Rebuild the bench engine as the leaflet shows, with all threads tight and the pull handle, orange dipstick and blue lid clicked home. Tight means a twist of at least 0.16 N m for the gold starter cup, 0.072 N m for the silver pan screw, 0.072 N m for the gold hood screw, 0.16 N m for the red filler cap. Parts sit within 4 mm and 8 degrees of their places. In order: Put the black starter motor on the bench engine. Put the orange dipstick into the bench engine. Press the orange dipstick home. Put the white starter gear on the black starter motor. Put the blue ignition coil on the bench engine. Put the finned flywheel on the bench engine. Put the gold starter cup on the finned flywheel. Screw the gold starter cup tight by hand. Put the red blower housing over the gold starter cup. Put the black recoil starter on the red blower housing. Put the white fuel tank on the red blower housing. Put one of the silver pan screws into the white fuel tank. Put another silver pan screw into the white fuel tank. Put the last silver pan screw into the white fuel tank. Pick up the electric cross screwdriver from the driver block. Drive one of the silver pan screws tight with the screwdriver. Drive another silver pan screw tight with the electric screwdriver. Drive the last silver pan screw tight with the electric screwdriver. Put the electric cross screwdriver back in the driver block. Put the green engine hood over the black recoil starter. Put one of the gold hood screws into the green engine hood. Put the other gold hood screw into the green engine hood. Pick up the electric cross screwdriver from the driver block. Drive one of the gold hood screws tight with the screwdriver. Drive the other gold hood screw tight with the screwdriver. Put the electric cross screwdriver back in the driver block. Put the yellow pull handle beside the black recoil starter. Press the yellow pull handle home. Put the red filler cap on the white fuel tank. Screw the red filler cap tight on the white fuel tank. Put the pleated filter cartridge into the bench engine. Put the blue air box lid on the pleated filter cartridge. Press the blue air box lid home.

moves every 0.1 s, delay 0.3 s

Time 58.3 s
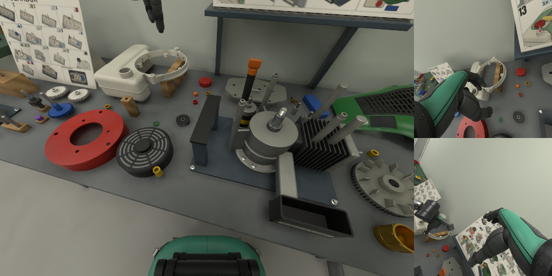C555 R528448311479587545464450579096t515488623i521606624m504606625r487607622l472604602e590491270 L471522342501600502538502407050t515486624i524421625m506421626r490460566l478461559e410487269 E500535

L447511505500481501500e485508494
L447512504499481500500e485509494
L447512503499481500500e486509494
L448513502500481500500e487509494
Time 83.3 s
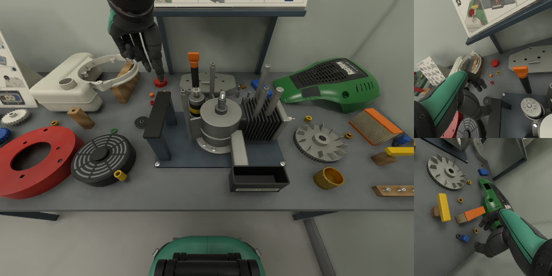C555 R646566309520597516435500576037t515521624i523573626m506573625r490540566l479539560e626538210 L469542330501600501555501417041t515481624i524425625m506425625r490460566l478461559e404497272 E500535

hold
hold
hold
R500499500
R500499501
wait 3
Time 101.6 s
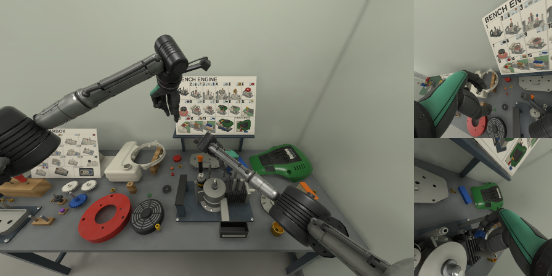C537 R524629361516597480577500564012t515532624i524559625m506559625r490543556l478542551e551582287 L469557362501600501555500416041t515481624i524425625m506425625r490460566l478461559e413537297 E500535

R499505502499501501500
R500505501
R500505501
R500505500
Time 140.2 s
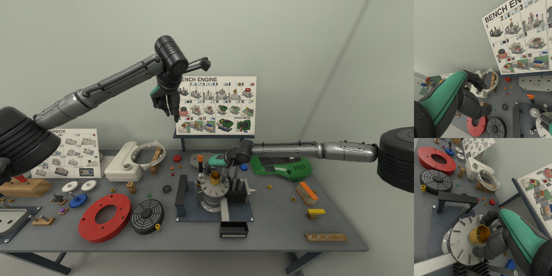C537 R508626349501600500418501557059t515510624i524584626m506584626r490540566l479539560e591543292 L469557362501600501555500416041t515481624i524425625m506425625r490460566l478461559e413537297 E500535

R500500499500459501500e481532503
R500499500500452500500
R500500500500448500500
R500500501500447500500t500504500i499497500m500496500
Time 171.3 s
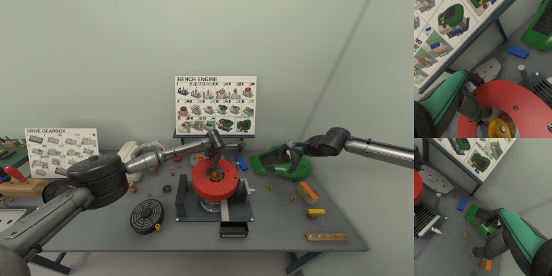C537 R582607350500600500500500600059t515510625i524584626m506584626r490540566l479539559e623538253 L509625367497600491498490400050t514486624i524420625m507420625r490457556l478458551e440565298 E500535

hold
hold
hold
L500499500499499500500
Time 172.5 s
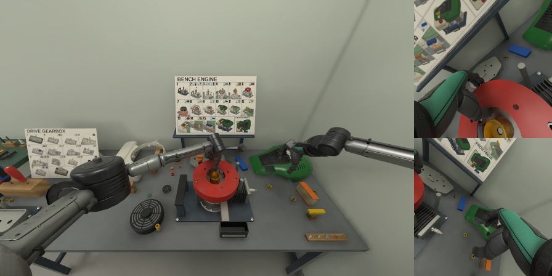C537 R582607350500600500500500600059t515510625i524584626m506584626r490540566l479539559e623538253 L509628367496600491501491400051t515486624i524420625m506420625r490457556l478458551e441566297 E500535

hold
hold
hold
L500501499500500500500t500494499i499505499m500505499
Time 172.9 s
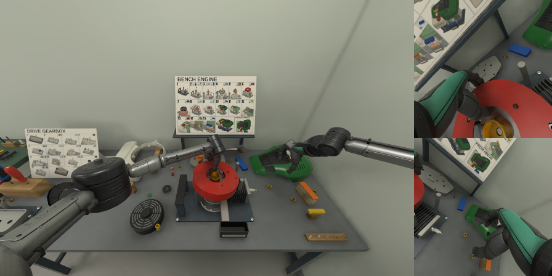C537 R582607350500600500500500600059t515510625i524584626m506584626r490540566l479539559e623538253 L509630367496600491501491400045t516482624i524422625m506421624r490457556l478458551e441566297 E500535

Lt500501500i500501500m500501500
L500501498i500499500m500499500
Lt500501500i500498500m500498500
Lt501501500i500498500m500498500
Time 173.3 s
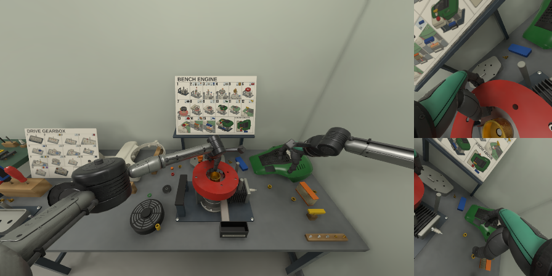C537 R582607350500600500500500600059t515510625i524584626m506584626r490540566l479539559e623538253 L509630367496600492501492400045t515481624i524422625m506421624r490457556l478458551e441567297 E500535

L499497499t501501500i500499500m500499500
L499491499t500505500i500496500m500496500r500501504l500501503e498494503
L500484500t500506500m500495500r500501503e496491503
L500478500t500507500r500502507l501502506e496490504
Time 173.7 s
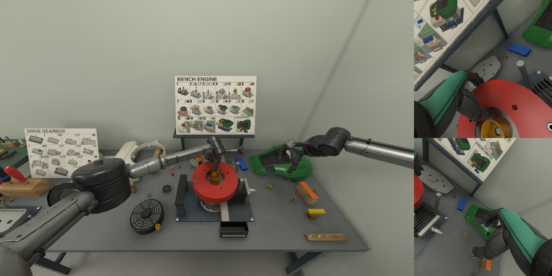C537 R582607350500600500500500600059t515510625i524584626m506584626r490540566l479539559e623537253 L509630366496600492501492400053t515486624i524418625m506417625r490457556l478458551e441567297 E500535

L499476500t500503500m500500501r500501504l500501503
L499478500t500500501m500502500
L500483500t500499500i500501500m500502500r500500502l500500502
L500491500
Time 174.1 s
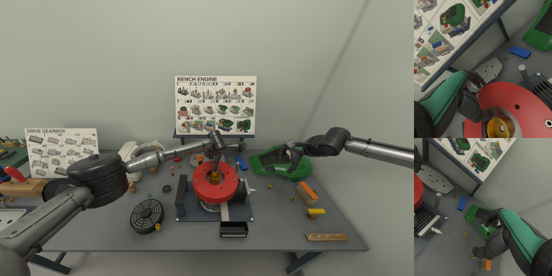C537 R582607350500600500500500600059t515510625i524584626m506584626r490540566l479539559e623537253 L509624366496600491501491400063t515491624i524414625m506413625r490459560l478460554e440564298 E500535

L500497500r500500502
Lr500500502l500500502
hold
hold
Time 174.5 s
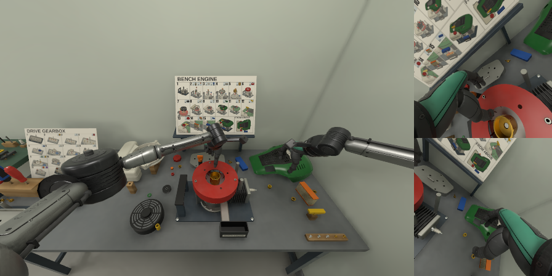C537 R582606350500600500500500600059t515510625i524584626m506584626r490540566l479539559e623537253 L509617366496600491501491400062t515492624i524415625m506415625r490459564l478460557e439561299 E500535

Lt500502501i499497501m500505499r500500501
Lt499508501i496490501m499521490l501500500
Lt500515500i494484499m499535472
Lt500517498i493484497m500534457
Lt501513498i495489498m501521465
Lt500507499m501507481
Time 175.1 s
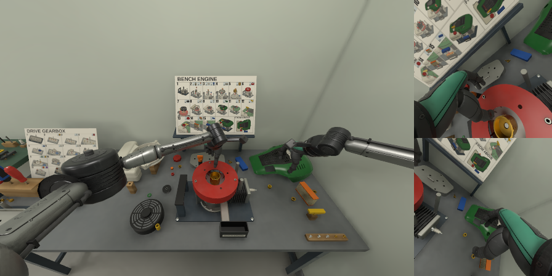C537 R582606350500600500500500600059t515510625i524584626m506584626r490540566l479539559e623537253 L509617366496600491501491400063t515494625i523411626m506422623r490459566l478461559e439561299 E500535

Lm500502493
Lm500500494
hold
hold
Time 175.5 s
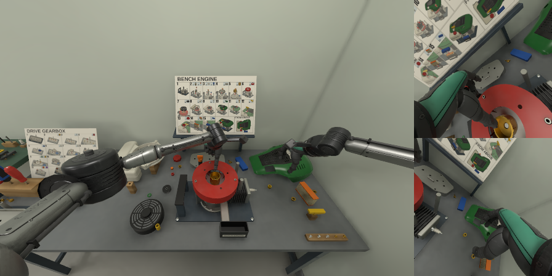C537 R582606350500600500500500600059t515510625i524584626m506584626r490540566l479539559e623537253 L509617366496600491501491400072t515512623i516394624m506456580r490459566l479460559e439561299 E500535

hold
hold
hold
L490500495500497499500t500492502i499509502
L479501490501494499500t500486502i499514502
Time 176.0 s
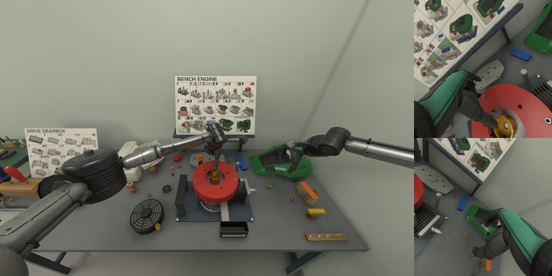C537 R582606350500600500500500600059t515510625i524584626m506584626r490540566l479539559e623537253 L509617366496600491501491400072t515512623i516394624m506456574r490459566l479460559e439561299 E500535

L466503483501491500500t500485500i500516497
L457506478501488500500t500489496i500512493e460504490
L452509476501486499500t500491491i500510486e457504486
L452512476501486499500t500490485i500504493e460506483
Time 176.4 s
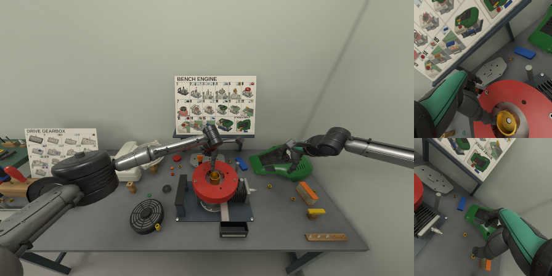C537 R582607350500600500500500600059t515510625i524584626m506584626r490540566l479539559e623537253 L503618364497600492506492400056t515502625i515406626m506456574r490459566l479460559e434562298 E500535

L454516476501486500500i500504492e463507481
L455519477501486500500t500496493i500502497e467507480
L455521478501487500500t500498501i501505497r500500499e469507479
L456522478501487500500t500500499i500501498r500501500e472506478
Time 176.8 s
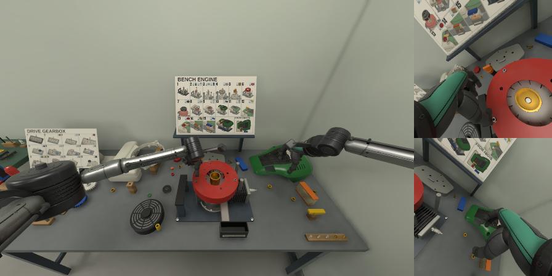C537 R582607350500600500500500600059t515510625i524584626m506584626r490540566l479539559e623538253 L484622354500600494526494404036t516488613i515418614m506456574r490459566l479460559e417565293 E500535

L457525477501486501500e475506478
L458525478501486501500e477504478
L459527478501486500500
L460527479501487500500
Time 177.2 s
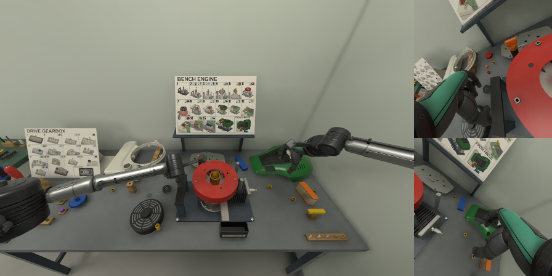C537 R582607350500600500500500600059t515510625i524584626m506584626r490540566l479539559e623537253 L467630346501600496542496409031t516485611i516422610m506456574r490460566l479461559e403567283 E500535

L459527478501487501500
L460527479501487501500
L463526480501487500500
L468523483501489500500e490499486
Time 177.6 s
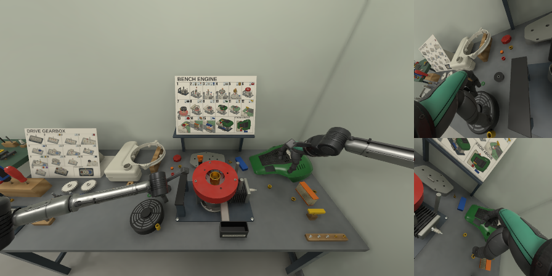C537 R582606350500600500500500600059t515510625i524584626m506584626r490540566l479539559e623537253 L447643336501600498561498421032t515486608i515421609m506456574r490460566l479461559e394569274 E500535

L477516488501492501500
L486509493500495501500
L493504496
hold
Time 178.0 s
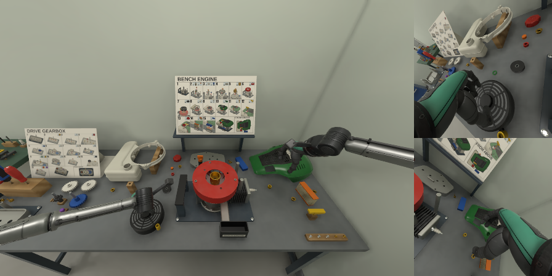C537 R582606350500600500500500600059t515510625i524584626m506584626r490540566l479539559e623538253 L434652329501600500573499432032t515486608i515421609m506456574r490460566l479461559e388570266 E500535

hold
hold
hold
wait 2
L501502500
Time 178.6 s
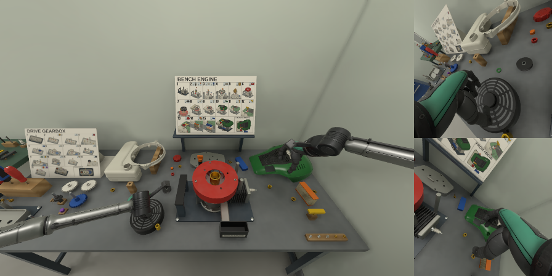C537 R582607350500600500500500600059t515510625i524584626m506584626r490540566l479539559e623537253 L430655327500600500576500435032t515486608i515421609m506456574r490460566l479461559e387570264 E500535

L501504499
L501506498
L501506498
L501506498501500500500
L501505498
L501505498
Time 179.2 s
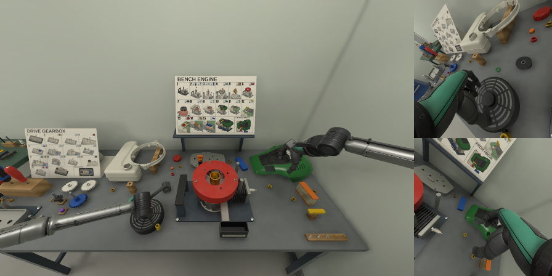C537 R582607350500600500500500600059t515510625i524584626m506584626r490540566l479539559e623537253 L430656327500600500576500435032t515486608i515421609m506456574r490460566l479461559e387571264 E500535

L501505499
L501505499
L501505499
L501505499
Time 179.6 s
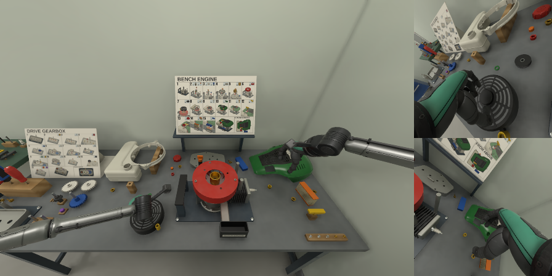C537 R582607350500600500500500600059t515510625i524584626m506584626r490540566l479539559e623537253 L431659326500600501576500435032t515486608i515421609m506456574r490460566l479461559e388572264 E500535

L500505499
L500504500
L500504500
L500504500
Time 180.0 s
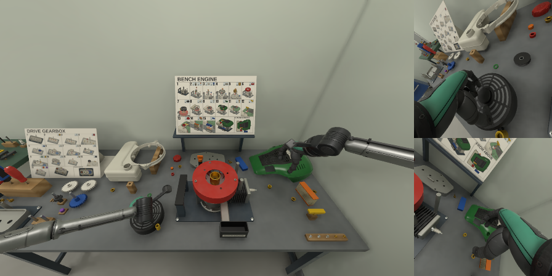C537 R582607350500600500500500600059t515510625i524584626m506584626r490540566l479539559e623537253 L431661326500600501576500435032t515486608i515421609m506456574r490460566l479461559e389573264 E500535

L499504500
L500504500
L500504500
L500499500
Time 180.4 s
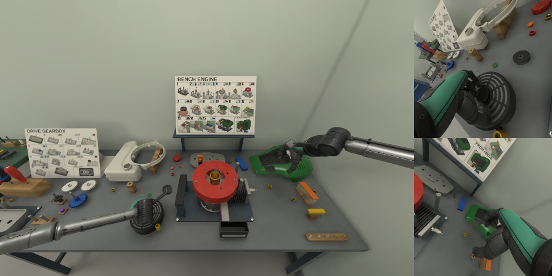C537 R582607350500600500500500600059t515510625i524584626m506584626r490540566l479539559e623537253 L431663326500600501576500435032t515486608i515421609m506456574r490460566l479461559e389574264 E500535

hold
hold
hold
hold
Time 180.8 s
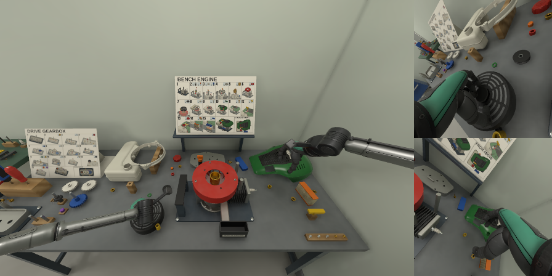C537 R582607350500600500500500600059t515510625i524584626m506584626r490540566l479539559e623538253 L431664326500600501576500435032t515486608i515421609m506456574r490460566l479461559e389574265 E500535

hold
Lt501496498i501504498
Lt501495498i501505498
Lt501495498
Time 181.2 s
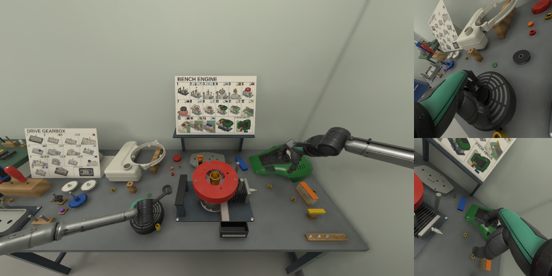C537 R582607350500600500500500600059t515510625i524584626m506584626r490540566l479539559e623537253 L431664326500600501576500435033t515486608i515421609m506456574r490460566l479461559e390574264 E500535

Lt501495500i500500499
Lt501496500i500499500
Lt500497500
hold
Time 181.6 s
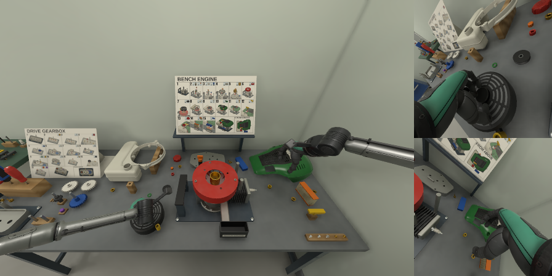C537 R582607350500600500500500600059t515510625i524584626m506584626r490540566l479539559e623537253 L431664326500600501576500435026t516482607i516424608m506456574r490460566l479461559e390574264 E500535

L500500500t500499500
Lt500499500
Lt500503500i500501500
Lt500498499i501506499m500500498r500499499l500500499
Lt500499500i500503500m501500500r500499500l500500501
Lt501496500i500499500
Lt500499500i500502500m500500501
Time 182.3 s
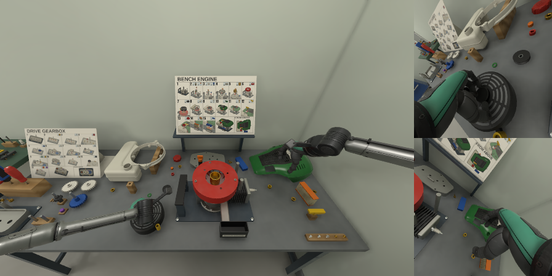C537 R582607350500600500500500600059t515510625i524584626m506584626r490540566l479539559e623537253 L431664326500600501576500435023t517478606i516424607m506456574r490460566l479461559e390574264 E500535

Lt500495498i501507498m500500498r500500498l500500498
Lt500491497i502513496m500500497r500500497
Lt501489497i502513496m500500497l501500497
Lt501488496m500500497r500500497l501499497
Lm500500497r500500497
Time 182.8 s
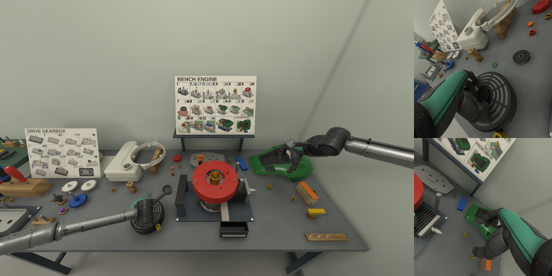C537 R582607350500600500500500600059t515510625i524584626m506584626r490540566l479539559e623537253 L431664326500600501576500435020t517477606i516426607m506456574r490459566l479461560e390574264 E500535

Lm500500497l500500498
Lm500500497r500500497l500500498
L500497500
L500488500m500500497r500500497l500499498
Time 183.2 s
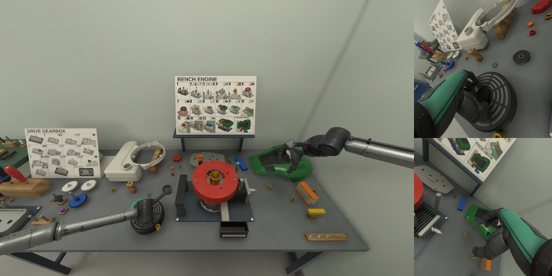C537 R582607350500600500500500600059t515510625i524584626m506584626r490540566l479539559e623538253 L431664326500600501576500435020t517477607i517427607m506456569r490459561l479460555e390574264 E500535

L501475501
L502462501500503500500i502512495m500500497r499499498l500499498
L505455501500508500500
L509453503500513500500
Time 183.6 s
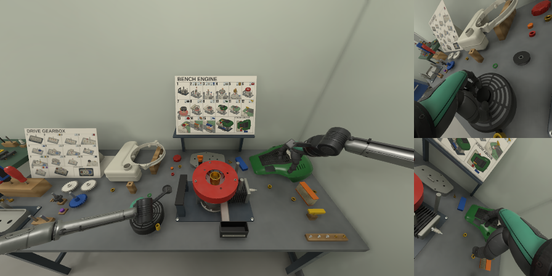C537 R582607350500600500500500600059t515510625i524584626m506584626r490540566l479539559e623537253 L431662325500600500576500435020t517477607i517427608m506456566r491460559l479460553e389574264 E500535

L515454504500517500500m500499499r500499499e489479498
L520456506500519500500e493481502
L523459507499519500500
L526461508500519500500
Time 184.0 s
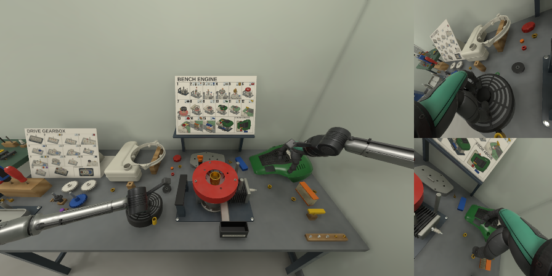C537 R582606350500600500500500600059t515510625i524584626m506584626r490540566l479539559e623538253 L434642326500600501566500425020t517477607i517427608m506456563r490459557l478459552e384567262 E500535

L529463509500519500500
L531465509500518500500
L533467510500518500500
L535469511500519500500
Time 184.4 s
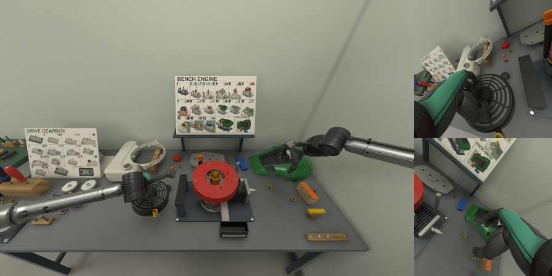C537 R582606350500600500500500600059t515510625i524584626m506584626r490540566l479539559e623537253 L444625329500600501543500410020t517477607i517427608m506455563r490458556l478459552e382560263 E500535

L537472511500519500500e512494520
L538474512500519500500e514494522
L539476512500519500500e517495523
L540478512500518499500e520497523
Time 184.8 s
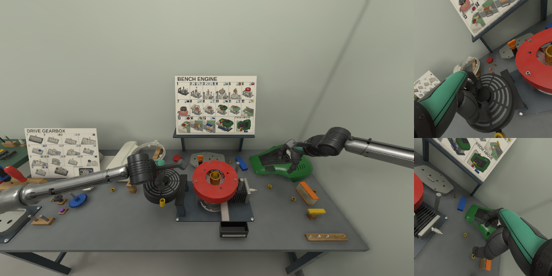C537 R582606350500600500500500600059t515510625i524584626m506584626r490540566l479539559e623537253 L459612333500600500516500401020t517477607i517427608m506455563r490458556l478459552e385558269 E500535

L542479512500518499500e521496523
L542483513500519500500e523497523
L543486513500519500500e525498522
L544490513500518500500e527498521
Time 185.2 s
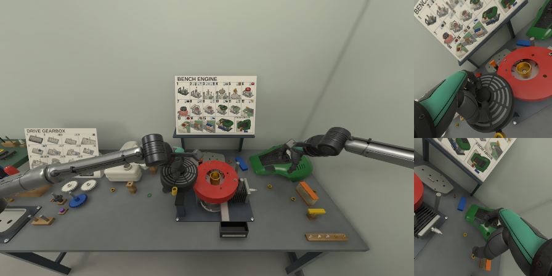C537 R582606350500600500500500600059t515510625i524584626m506584626r490540566l479539559e623538253 L475602338500600500489500401020t517477607i517427608m506455563r490458556l478459552e392556279 E500535

L544495513500518499500e529499520
L543504512500519499500e529503517
L538514510501519500500e526507512
L526527506501518500500e517511505
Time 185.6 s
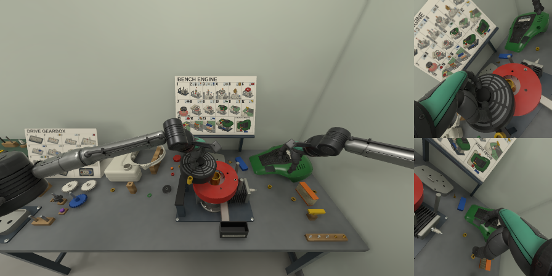C537 R582607350500600500500500600059t515510625i524584626m506584626r490540566l479539559e623538253 L494598344500600499462499407020t517477607i517427608m506455563r490458556l478459552e403555289 E500535

L513534502500515499500e507513499
L503529499500508499500e501511497
L499517499
L498507499
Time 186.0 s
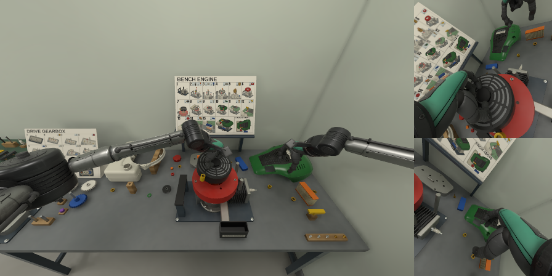C537 R582607350500600500500500600059t515510625i524584626m506584626r490540566l479539559e623537253 L508606348500600500439500421020t517477607i517427608m506455563r490458556l478459552e414557294 E500535

L500502499500500500500
hold
hold
hold
